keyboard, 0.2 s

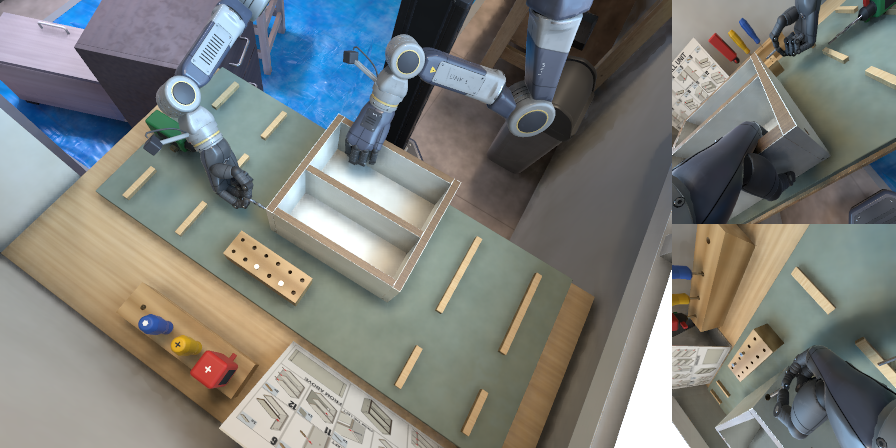R -117 727 321, 82 7 -57, -24 94 -23, 0, tips 18 37 105, 19 55 107, 6 45 63, -10 43 56, -22 42 51. L 105 775 477, 3 100 4, 53 -5 85, 10, tips 15 -33 124, 18 -58 125, 4 -58 125, -12 -58 122, -28 -57 109. Base. Camera 840, 7 93 35, 100 -7 0

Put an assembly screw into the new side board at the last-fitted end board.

R> d6 s4 e1 L> x10
